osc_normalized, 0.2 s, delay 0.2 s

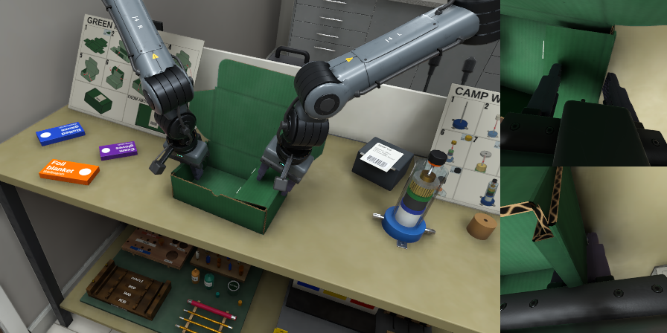R 364 -211 20, -34 7 -94, -20 -98 0, 14. L 408 1 82, -29 -21 -93, 19 94 -28, 56. Base. Camera 1032 44 599, -78 -13 -61, -23 97 8

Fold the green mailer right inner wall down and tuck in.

[0.000, 0.000, 0.000, 0.000, 0.000, 0.000, 0.77, -0.028, 0.054, -0.103, 0.254, 0.090, 0.002, -0.19, 0.000, 0.000, 0.000]
